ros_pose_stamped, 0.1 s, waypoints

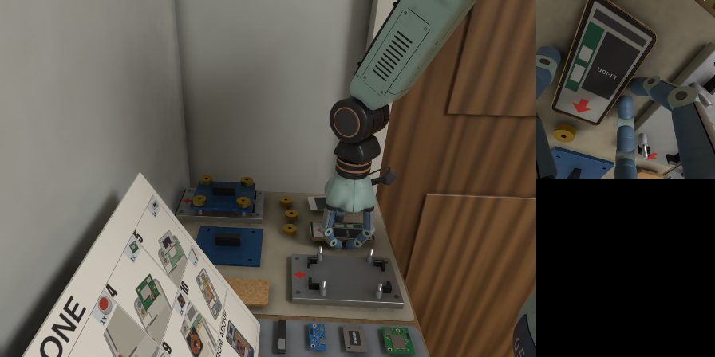R 328 -223 18, -1 1 -100, -2 100 1, 52, tips 0 -76 147, 12 7 146, -12 7 146. Base. Camera 448 419 519, 4 -86 -50, -100 -5 2
pose: {position: {x: 0.3284, y: -0.2227, z: 0.0179}, orientation: {x: 0.008, y: -1.000, z: -0.004, w: 0.004}}
gripper: {position: 0.0522}
thumb: {thumb_x: 0.0000, thumb_y: -0.0758, thumb_z: 0.1466}
index: {index_x: 0.0115, index_y: 0.0065, index_z: 0.1464}
middle: {middle_x: -0.0116, middle_y: 0.0065, middle_z: 0.1464}
base: {forward: 0.0000, left: 0.0000, turn_left: 0.000}

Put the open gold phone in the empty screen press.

pose: {position: {x: 0.3286, y: -0.2235, z: 0.0177}, orientation: {x: 0.008, y: -1.000, z: -0.004, w: 0.004}}
gripper: {position: 0.0482}
thumb: {thumb_x: 0.0000, thumb_y: -0.0698, thumb_z: 0.1476}
index: {index_x: 0.0121, index_y: 0.0066, index_z: 0.1463}
middle: {middle_x: -0.0120, middle_y: 0.0066, middle_z: 0.1463}
base: {forward: -0.0004, left: -0.0002, turn_left: 0.000}
